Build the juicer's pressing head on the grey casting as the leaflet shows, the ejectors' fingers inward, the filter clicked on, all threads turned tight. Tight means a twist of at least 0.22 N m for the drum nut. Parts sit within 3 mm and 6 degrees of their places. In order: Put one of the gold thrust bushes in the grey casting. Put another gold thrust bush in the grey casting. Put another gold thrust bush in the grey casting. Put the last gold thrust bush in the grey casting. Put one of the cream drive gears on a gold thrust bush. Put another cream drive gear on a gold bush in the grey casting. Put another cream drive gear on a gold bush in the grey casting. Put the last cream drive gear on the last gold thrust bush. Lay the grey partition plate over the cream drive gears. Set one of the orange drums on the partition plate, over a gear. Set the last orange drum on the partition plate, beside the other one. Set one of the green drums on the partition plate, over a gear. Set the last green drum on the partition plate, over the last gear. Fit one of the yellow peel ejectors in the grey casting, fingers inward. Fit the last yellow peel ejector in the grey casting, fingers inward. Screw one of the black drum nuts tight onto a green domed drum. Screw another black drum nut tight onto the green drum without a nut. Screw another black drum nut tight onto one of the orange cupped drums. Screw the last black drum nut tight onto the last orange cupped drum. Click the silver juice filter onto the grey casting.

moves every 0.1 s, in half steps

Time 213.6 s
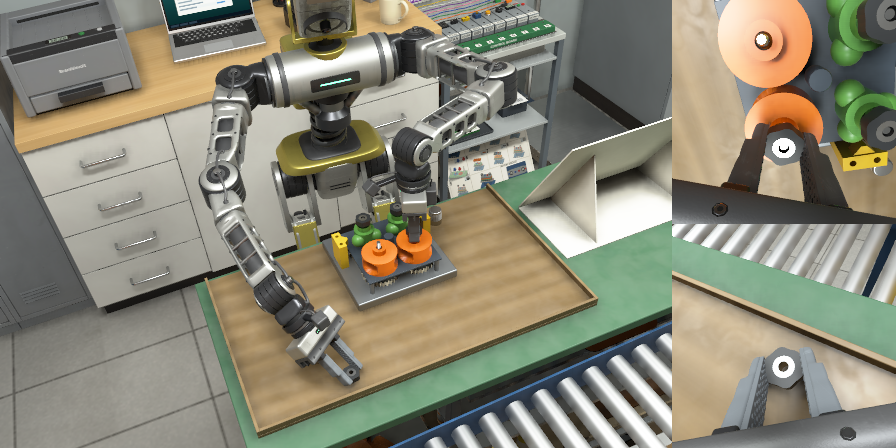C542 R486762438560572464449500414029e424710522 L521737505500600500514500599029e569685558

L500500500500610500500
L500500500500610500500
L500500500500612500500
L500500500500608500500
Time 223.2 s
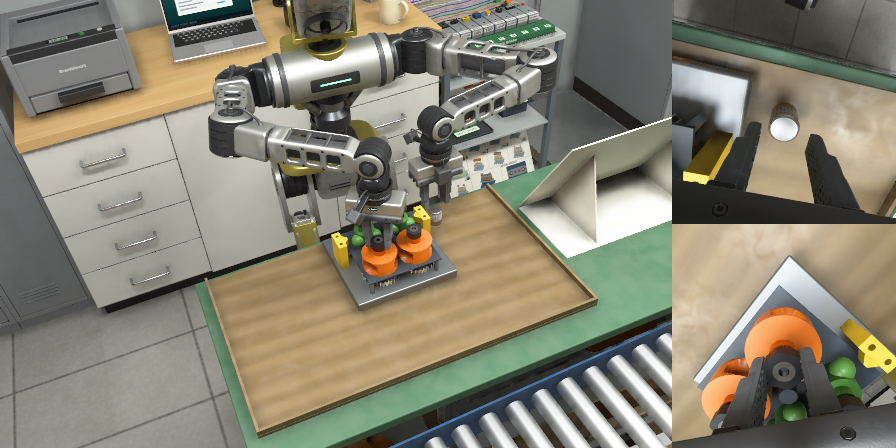C542 R502736498500600500407500537029e435677523 L537751545500600500593500536041e597693584

R500500500500612500500
R500500500500612500500
R500500500500610500500
R500500500500604500500
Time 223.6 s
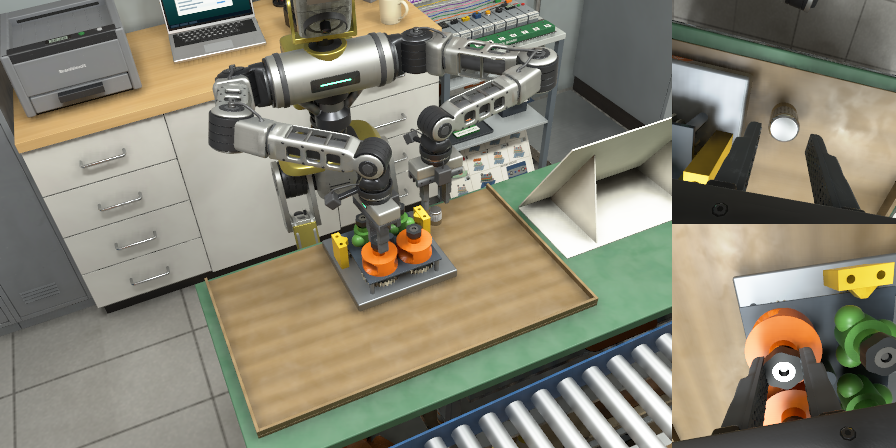C542 R502736498500600500465500594029e435675523 L537752545500600500593500536041e597693584

R500500500500576500500
R500500500500542500500
R500500500500516500500
R500500500500504500511
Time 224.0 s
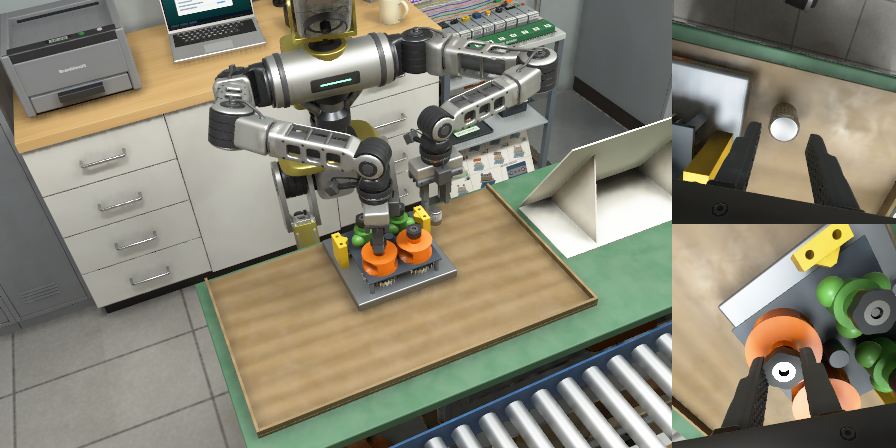C542 R502736498500600500502500600029e435674524 L537752545500600500593500536041e597693584

hold
hold
hold
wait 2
R500500500500454500500
